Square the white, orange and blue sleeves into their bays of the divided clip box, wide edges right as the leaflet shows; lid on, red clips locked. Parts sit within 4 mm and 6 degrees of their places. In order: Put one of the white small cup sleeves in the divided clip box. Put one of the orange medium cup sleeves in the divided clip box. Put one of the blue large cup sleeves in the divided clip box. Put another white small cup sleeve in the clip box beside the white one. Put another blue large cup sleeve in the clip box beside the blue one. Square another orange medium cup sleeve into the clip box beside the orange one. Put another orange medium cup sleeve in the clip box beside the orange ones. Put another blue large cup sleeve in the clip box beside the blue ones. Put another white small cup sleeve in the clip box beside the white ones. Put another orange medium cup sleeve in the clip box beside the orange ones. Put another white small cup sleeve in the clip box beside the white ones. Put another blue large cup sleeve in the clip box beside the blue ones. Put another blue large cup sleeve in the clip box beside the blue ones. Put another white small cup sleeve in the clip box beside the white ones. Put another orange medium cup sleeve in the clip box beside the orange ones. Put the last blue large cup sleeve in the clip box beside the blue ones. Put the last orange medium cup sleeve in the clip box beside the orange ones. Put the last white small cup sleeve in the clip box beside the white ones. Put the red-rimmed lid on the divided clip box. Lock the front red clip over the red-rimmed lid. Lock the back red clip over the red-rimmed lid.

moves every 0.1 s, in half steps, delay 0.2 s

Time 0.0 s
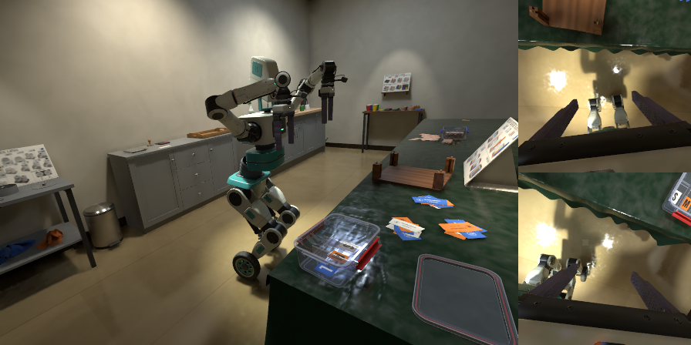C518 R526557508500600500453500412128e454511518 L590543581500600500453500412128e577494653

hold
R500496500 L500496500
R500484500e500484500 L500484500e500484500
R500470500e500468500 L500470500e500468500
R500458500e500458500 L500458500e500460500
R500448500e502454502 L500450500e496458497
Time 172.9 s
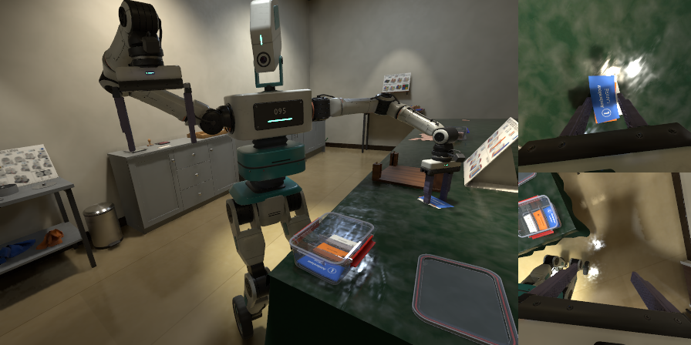C518 R441527396500600500407500463128e394482450 L671619476499600500401499488061e642522539

hold
L500504500500500500496
hold
hold
hold
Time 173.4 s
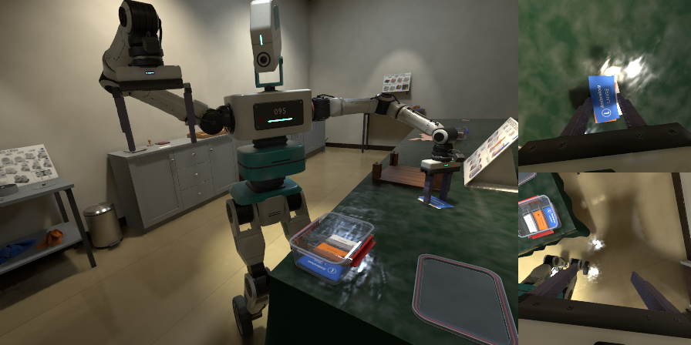C518 R441527396500600500407500463128e394482450 L671619476499600500401499487060e642522539

L502490500500502498490
L495476495500504500500
L464466467498522502500
L431464434495542503500
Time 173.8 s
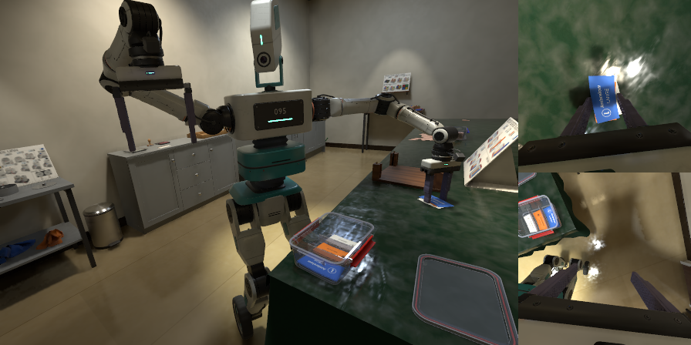C518 R442527396500600500407500463128e394482450 L671617476500600500401500488059e642522539

L414464408495554503500
L408464393493560505500e506484434
L408468387491562504500e505482422
L408470385491562504500e500484414
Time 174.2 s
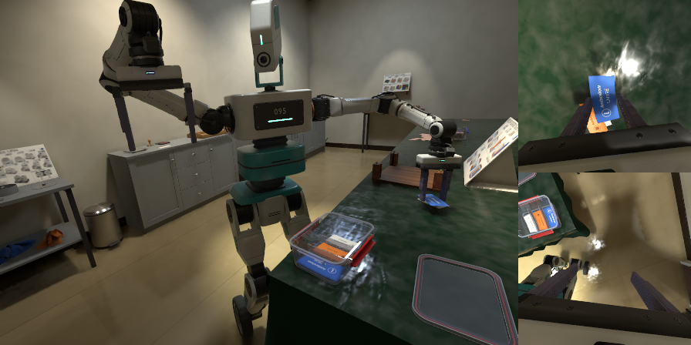C518 R441527396500600500407500463128e394482450 L654608457497600497404498527059e644520531

L405474388491560502500e493484407
L403474388489560502500
L401474390487562502500
L398476393485562501500
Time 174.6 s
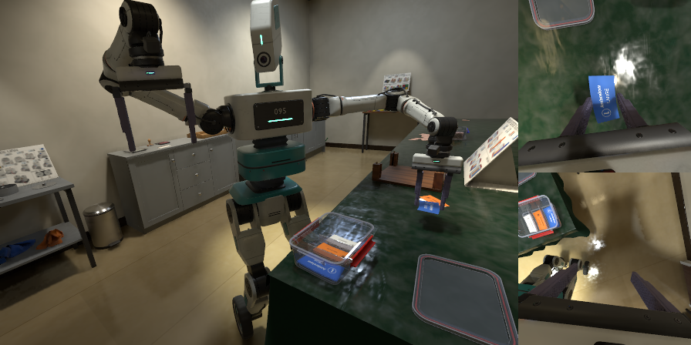C518 R441527396500600500407500463128e394482450 L636603435493600493423499564059e643517515

L395478397486560499500e468492412
L390480402486560499500e460496409
L383482407484560499500e454496412
L378484416484560497500
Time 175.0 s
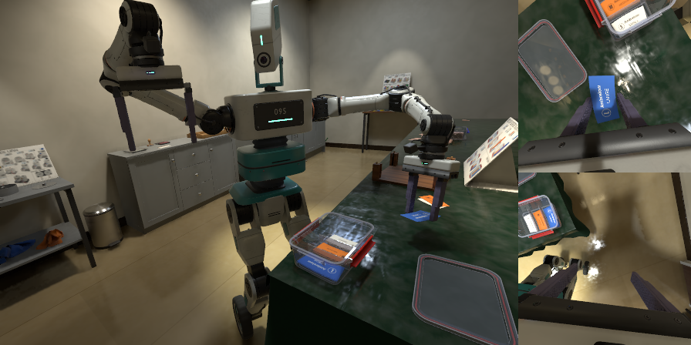C518 R441527396500600500407500463128e394482450 L609597409488598488466507594059e635516489

L373484427482560497500
L365488438482560497500
L360492455483558495500e442498440
L357494473481558494500e445492449
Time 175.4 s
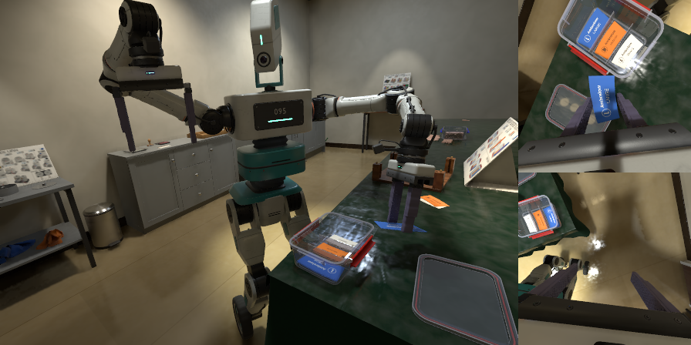C518 R441527396500600500407500463128e394482450 L585594394484597484506517598059e626516475

L354496495481560494500
L359500514483558495500
L388506523485546495500
L420504524488532498500
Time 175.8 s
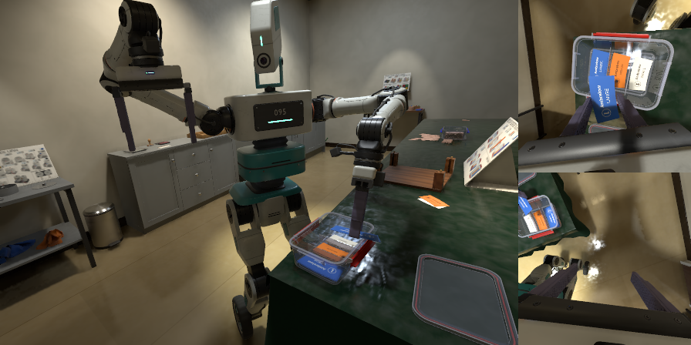C518 R441527396500600500407500463128e395482450 L553593390480596479550528582059e613516463

L458502516494518501500
Le496494497
hold
L500500500
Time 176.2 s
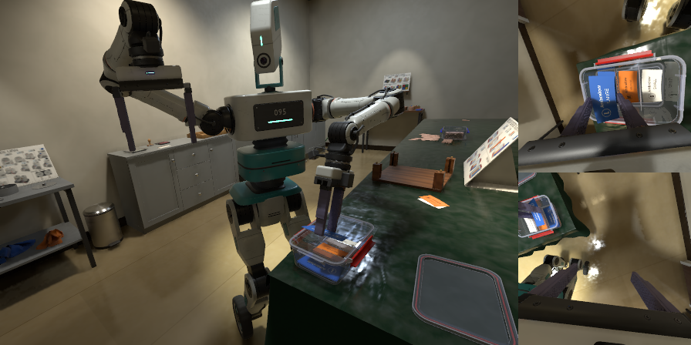C518 R441527396500600500407500463128e395482450 L538594394477594476566533567059e608517460

hold
hold
hold
L492538490500500498507
L483572481
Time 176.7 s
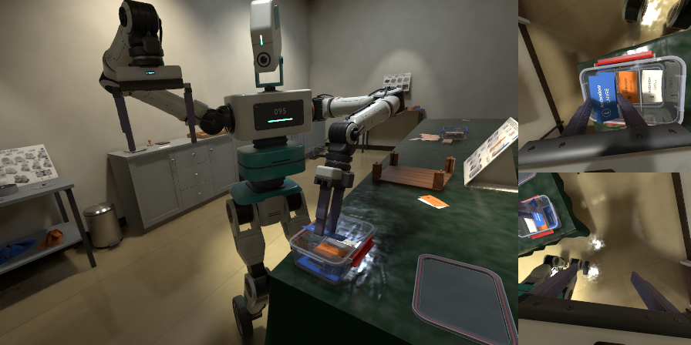C518 R441527396500600500407500463128e394482450 L538594394477594477566533568059e608516460

L485568483
L492542490
L494520497
L498506498
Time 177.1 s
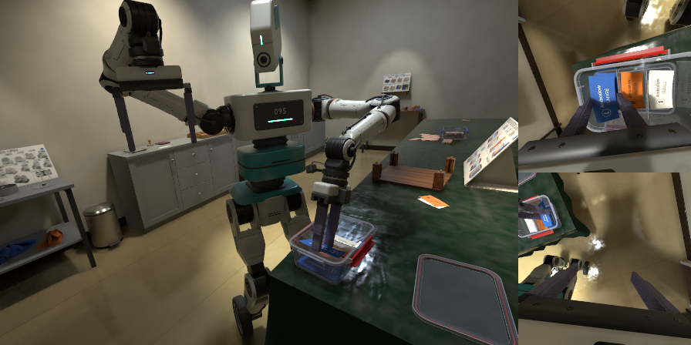C518 R441527395500600500407500463128e394482450 L536606391478595477566532568059e603524456

hold
hold
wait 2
L500500500500500500510
L500500500500502500503
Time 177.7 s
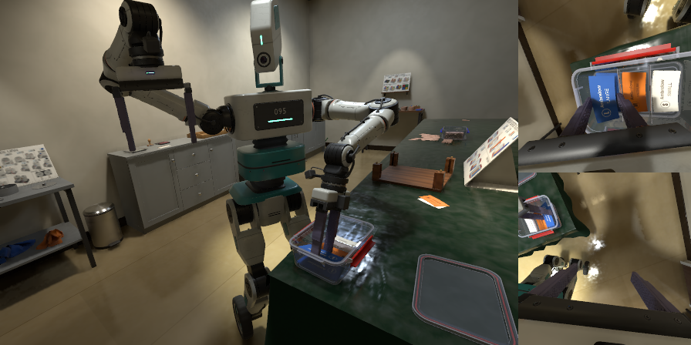C518 R441527396500600500407500463128e394482450 L535608391478595477566532568060e603524456

hold
hold
hold
hold
hold
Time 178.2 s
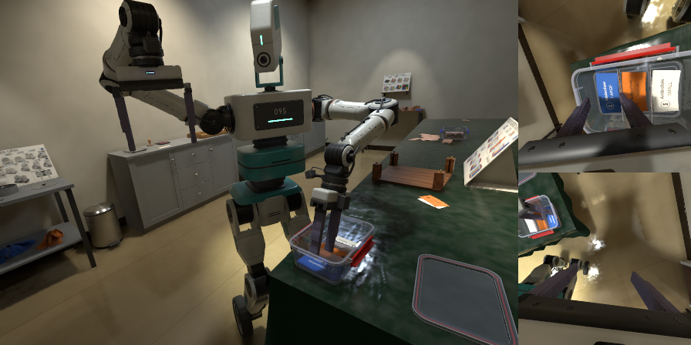C518 R441527396500600500407500463128e394482450 L535608391477595477567532567062e603524456

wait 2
L505482505
L510460510
L515440515e524458515
L523432521502496500500
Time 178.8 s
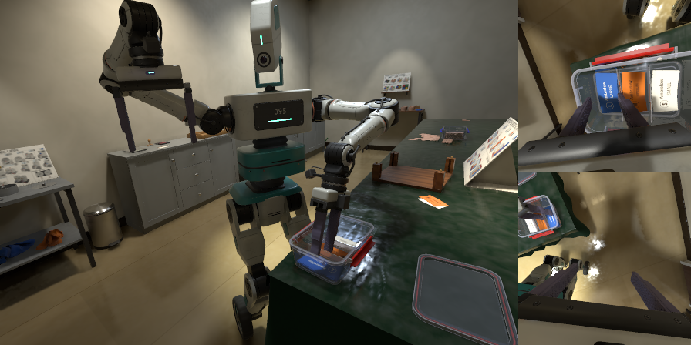C518 R441527395500600500407500463128e394482450 L536605391477595477567532567063e605522457

L554450539506482503500
L589478558511466504500
L615498571517456505500e582484573
L626506577520450504500e582486585
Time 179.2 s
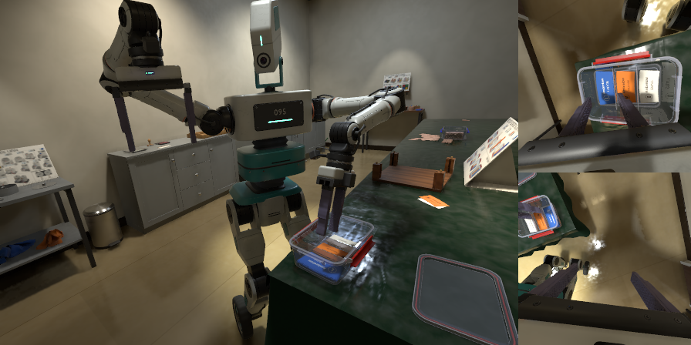C518 R441527395500600500407500463128e394482450 L545593398478595477559532574063e616515466

L629510580518448503500e578498594
L631514582518448503500e568500601
L633516582518448501500e558502603
L631516580518448501500e548506603
